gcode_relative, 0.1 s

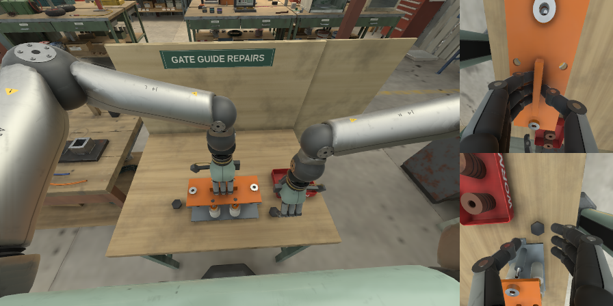R 363 -209 954, 2 0 -100, -100 1 -2, 50, tips 0 -35 145, 23 32 146, 0 33 147, -23 32 146. L 418 1 990, -9 1 -100, 100 -1 -9, 6, tips 0 14 144, 23 -10 146, 0 -10 147, -23 -10 147. Base. Camera 131 -6 1523, 64 -4 -77, -6 -100 0

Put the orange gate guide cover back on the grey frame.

T1 G91 G1 X1.0 Y2.4 Z-13.5 A0.4 B-0.7 C0.0 S50.6
T2 G91 G1 X0.7 Y0.0 Z-0.3 A0.0 B0.0 C0.0 S0.0
